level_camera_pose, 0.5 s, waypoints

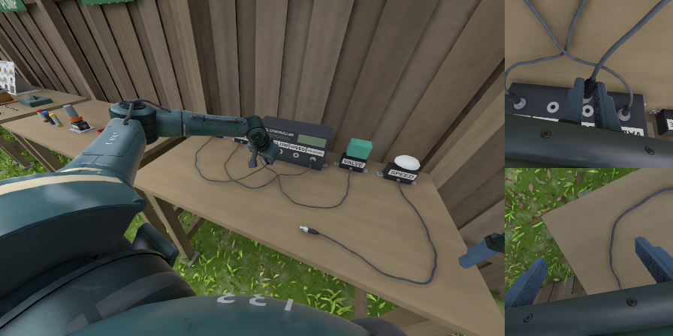R 486 363 111, 0 100 0, -82 0 58, 110. L 69 413 553, 30 87 38, -79 1 61, 14. Base. Head 35 39. Camera 1345, 0 63 78, 100 0 0
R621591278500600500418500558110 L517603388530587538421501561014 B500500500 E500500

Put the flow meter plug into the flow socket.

R622591278 L526608403521587543410501543000
